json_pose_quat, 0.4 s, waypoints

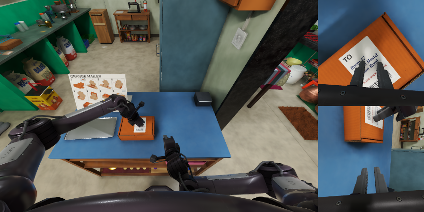R 403 -36 955, 81 17 -56, 55 11 83, 13. L 542 125 890, 21 -18 -96, -68 -73 -1, 23. Base. Head 0 50. Camera 129 0 1567, 64 0 -77, 0 -100 0
{"right": {"position": [0.403, -0.036, 0.955], "rotation": [0.296, 0.557, 0.684, 0.366], "gripper": 0.013}, "left": {"position": [0.542, 0.125, 0.890], "rotation": [0.046, 0.920, -0.365, 0.133], "gripper": 0.023}, "base": [0.000, 0.000, 0.000], "head": [-0.001, 0.872]}

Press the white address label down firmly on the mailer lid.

{"right": {"position": [0.407, -0.036, 0.954], "rotation": [0.295, 0.558, 0.684, 0.365]}, "left": {"position": [0.519, 0.125, 0.900], "rotation": [0.049, 0.920, -0.366, 0.130]}, "base": [0.000, 0.000, -0.001]}
